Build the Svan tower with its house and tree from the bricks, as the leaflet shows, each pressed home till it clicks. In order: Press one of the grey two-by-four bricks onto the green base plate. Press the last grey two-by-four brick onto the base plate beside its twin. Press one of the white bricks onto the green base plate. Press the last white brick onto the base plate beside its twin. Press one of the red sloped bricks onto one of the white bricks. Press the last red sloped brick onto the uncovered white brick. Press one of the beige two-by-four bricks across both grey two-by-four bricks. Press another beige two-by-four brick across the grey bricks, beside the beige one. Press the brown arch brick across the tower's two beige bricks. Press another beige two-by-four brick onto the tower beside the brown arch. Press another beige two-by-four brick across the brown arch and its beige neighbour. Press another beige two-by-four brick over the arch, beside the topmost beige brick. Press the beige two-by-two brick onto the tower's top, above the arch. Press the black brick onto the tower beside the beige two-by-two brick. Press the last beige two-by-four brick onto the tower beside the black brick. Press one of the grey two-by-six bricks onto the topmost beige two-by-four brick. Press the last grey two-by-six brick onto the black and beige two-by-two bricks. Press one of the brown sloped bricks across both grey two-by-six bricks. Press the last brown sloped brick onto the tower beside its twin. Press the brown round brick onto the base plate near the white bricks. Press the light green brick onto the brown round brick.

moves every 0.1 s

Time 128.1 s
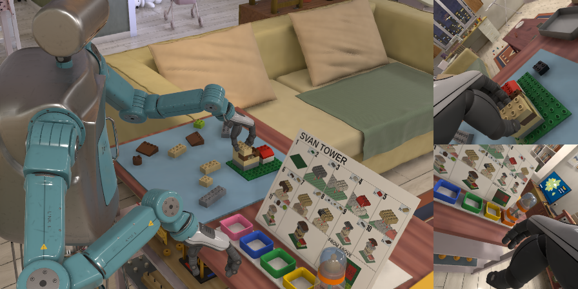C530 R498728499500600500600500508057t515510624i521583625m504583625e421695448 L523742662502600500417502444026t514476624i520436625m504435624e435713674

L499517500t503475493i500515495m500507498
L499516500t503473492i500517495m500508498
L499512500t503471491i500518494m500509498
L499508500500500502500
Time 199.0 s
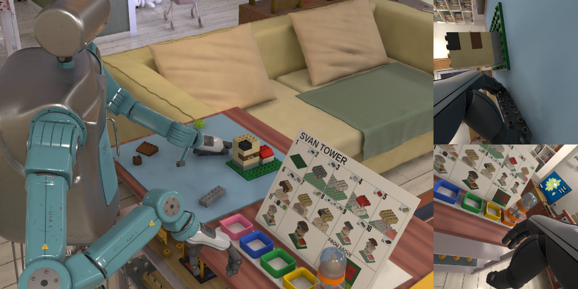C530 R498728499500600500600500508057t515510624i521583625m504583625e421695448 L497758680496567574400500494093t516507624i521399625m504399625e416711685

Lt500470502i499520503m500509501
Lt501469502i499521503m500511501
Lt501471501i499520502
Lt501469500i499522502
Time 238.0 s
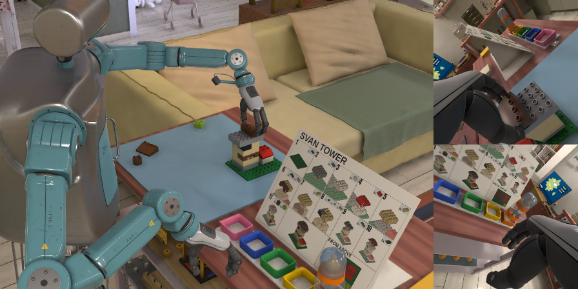C530 R498728499500600500600500508057t515510624i521583625m504583625e421695448 L530728666500600500444500583060t515491625i521416625m504416625e448676692

L500502500t500500501i500500501m500501500
Lt500501500i500499500m500499500
Lt500501500i500498500m500498500
Lt500501500i500498500m500497500
Lt500502500i500498500m500497500
Lt500505500i500496500m500496500
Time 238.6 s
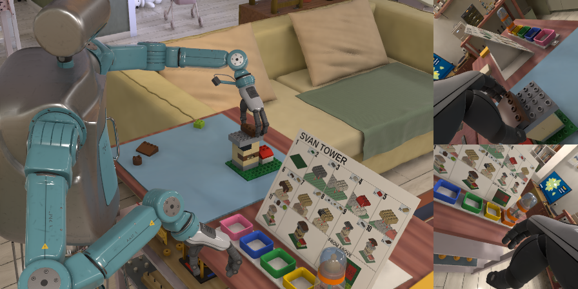C530 R498728499500600500600500508057t515510624i521583625m504583625e421695448 L530728666500600500444500583065t515493625i521414626m504413625e448677692

Lt500503500i500498500m500498500
L500497500
L500492500
L500487500
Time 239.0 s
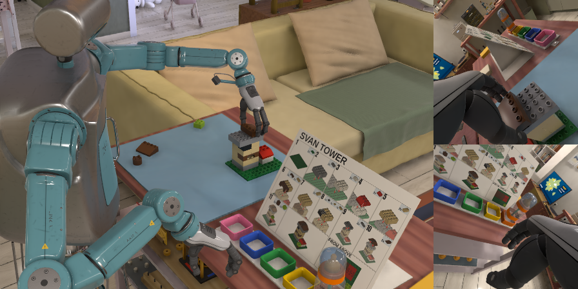C530 R498728499500600500600500508057t515510624i521583625m504583625e421695448 L530727666500600500444500583069t515496625i521411625m504411625e448676692

L500484500
L500487501
L500493501
hold
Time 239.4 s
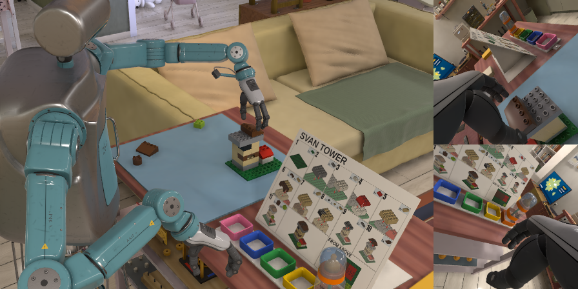C530 R498728499500600500600500508057t515510624i521583625m504583625e421695448 L530722666500600500444500583069t515496625i521411625m504411625e448674693

hold
hold
L501501500498500504500t500495500i500505500m500506500
L502501501495500507500t500490500i500511500m500511500
L503501501494500508500t500489500i500512500m500512500
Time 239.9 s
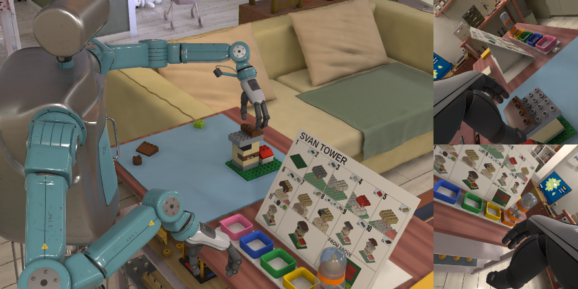C530 R498728499500600500600500508057t515510624i521583625m504583625e421695448 L530722666495600497444500583060t515491625i521416626m504416625e451674691

L503501502494500508500t500490500i500510500m500511500
L503502501495501509500t500492500m500505500
L503502501495501509500t500498500m500503500
L503502501495500508500t500497500
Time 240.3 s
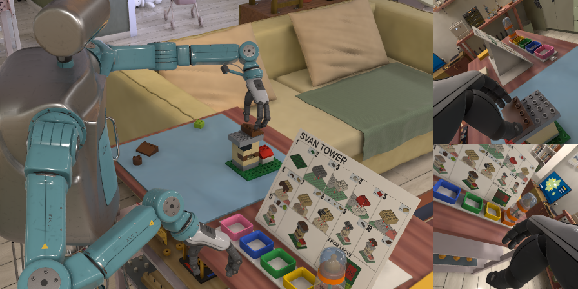C530 R498728499500600500600500508057t515510624i521583625m504583625e421695448 L531722667482598489445500583040t515481625i521426626m504426625e459674684

L503502502495500508500t500498499i500503499m500502500
L503502502495501508500t500498500i500501500m500501500
L502501500496501506500
L499503499i500499500
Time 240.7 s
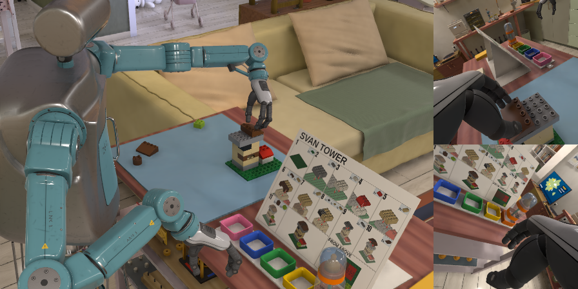C530 R498728499500600500600500508057t515510624i521583625m504583625e421695448 L531723667472594481445501584037t515480625i521427625m504427625e471669670

L498506500e501503498
L498506501e495506507
Le497504505
hold
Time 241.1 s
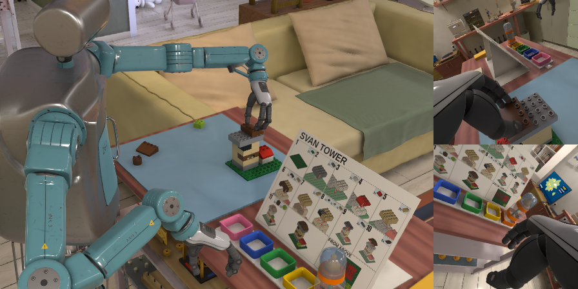C530 R498728499500600500600500508057t515510624i521583625m504583625e421695448 L531724667472594482445500584037t516479625i521427625m504427625e470669670

hold
Li500499501m500499501
hold
Lt499502500
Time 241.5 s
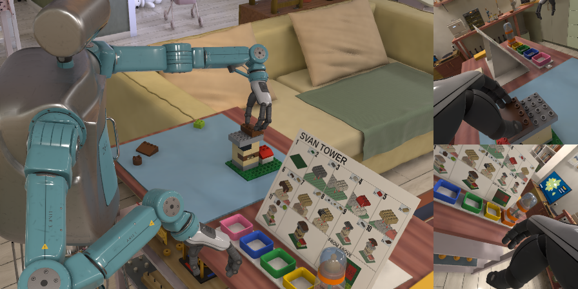C530 R498728499500600500600500508057t515510624i521583625m504583625e421695448 L531724667472594482445500584037t516479625i521427626m504427625e471670670

L499497501t499504499i500496500m500496500
L499487501
L500485500t500502500
L500490500i500500499m501500500
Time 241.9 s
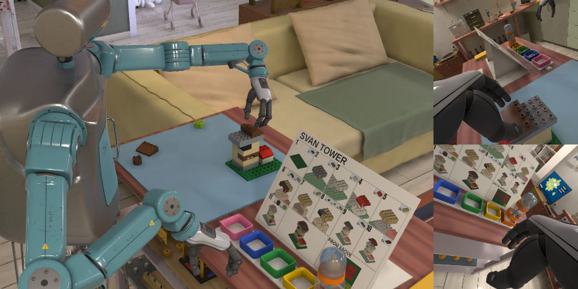C530 R498728499500600500600500508057t515510624i521583625m504583625e421695448 L531720667472594482445500584044t515483624i521423626m504423625e468669674

Li500501500m500501500
Lt500499500
L500500500
hold
Lt500499500i500502500m500501500
